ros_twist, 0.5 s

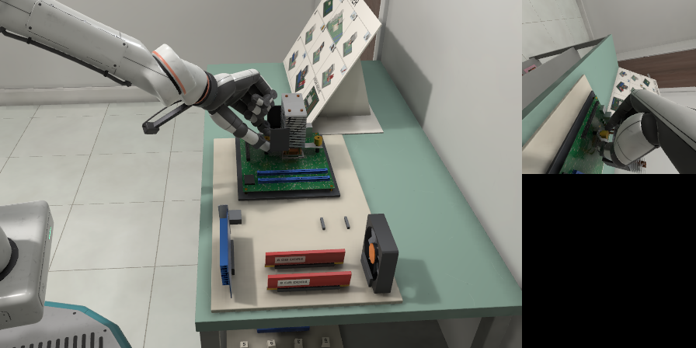R 660 91 67, 65 -20 -73, 33 94 3, 11, tips 21 43 177, 22 89 178, 9 62 103, -14 56 91, -31 57 82. Base. Camera 427 -814 644, 19 79 -58, 97 -24 0

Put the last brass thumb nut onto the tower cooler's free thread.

twist: {linear: {x: -0.027, y: 0.009, z: 0.014}, angular: {x: -0.01, y: 0.18, z: 0.25}}
gripper: {position: 0.024}
thumb: {thumb_x: 0.000, thumb_y: -0.011, thumb_z: -0.001}
index: {index_x: 0.001, index_y: 0.016, index_z: 0.000}
middle: {middle_x: -0.002, middle_y: 0.000, middle_z: 0.002}
ring: {ring_x: 0.000, ring_y: 0.002, ring_z: 0.005}
little: {little_x: 0.002, little_y: -0.003, little_z: 0.004}
cmd_vel: {linear: {x: 0.000, y: 0.000}, angular: {z: 0.000}}
